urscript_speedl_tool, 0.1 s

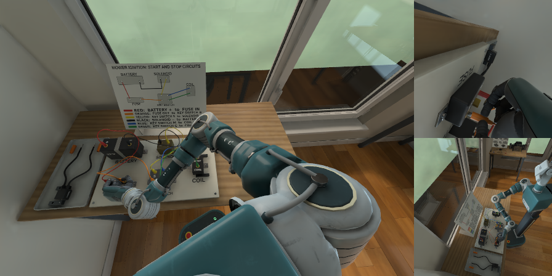R -362 577 170, -37 36 86, -91 5 -42, 0, tips 18 37 106, 19 57 108, 7 45 63, -10 43 56, -22 41 51. Base. Head -29 57. Camera 646, 0 84 54, 100 0 0

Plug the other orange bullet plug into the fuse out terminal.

speedl(in_tool([0.000, 0.000, 0.000, 0.00, 0.00, 0.00]), a=5)
rq_move(255)
set_thumb([0.011, 0.052, -0.051])
set_index([0.015, -0.049, -0.050])
set_middle([0.000, 0.000, 0.000])
set_ring([0.000, 0.000, 0.000])
set_little([0.000, 0.000, 0.000])
set_base([0.000, 0.000, 0.00])
set_head([0.00, 0.00])
